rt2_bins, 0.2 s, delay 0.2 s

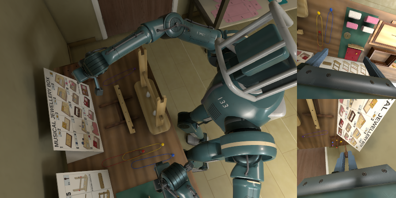R 652 -66 389, 49 -31 -82, 72 67 17, 11. L 329 325 244, 13 5 -99, -35 94 0, 110. Base. Camera 365 380 1097, 3 -44 -90, -100 -3 -2

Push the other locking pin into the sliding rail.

0 128 128 128 128 128 128 254 128 128 128 128 128 128 0 91 155 122
